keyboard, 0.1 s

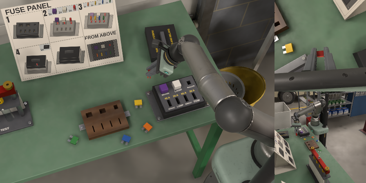R 71 1262 851, -57 82 6, 11 0 99, 15. Camera 2161, 2 86 52, 100 -2 0

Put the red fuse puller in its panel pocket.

> d16 r13 s3 q3 x15
